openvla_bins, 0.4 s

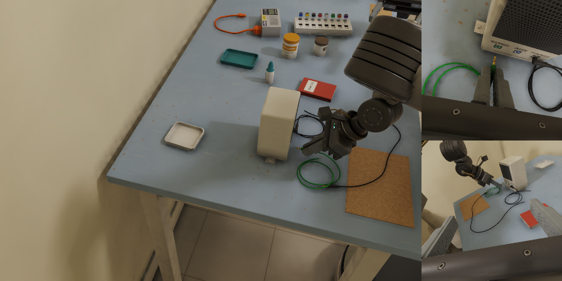R 521 -342 1047, -59 70 -39, -77 -35 53, 110. L 249 22 935, -53 39 75, 29 -75 60, 7. Base. Camera 1559, -2 -69 -73

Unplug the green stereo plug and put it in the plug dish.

128 128 128 128 128 128 255 123 109 77 128 128 128 0 128 128 128
